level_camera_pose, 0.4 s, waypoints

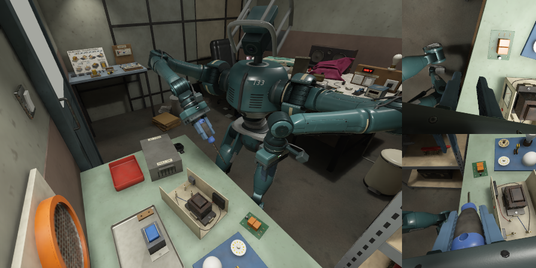R 15 402 593, 49 75 -44, -66 0 -75, 32. L 218 490 457, 0 100 1, -83 1 -56, 26. Base. Camera 662, -2 56 83, 100 3 0
R504601398549575456434500425032 L555623364500600501417501444026 B500500500

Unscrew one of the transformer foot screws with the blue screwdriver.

R504600398550575457434500425000 L554623365500600500417500444026 B500500589
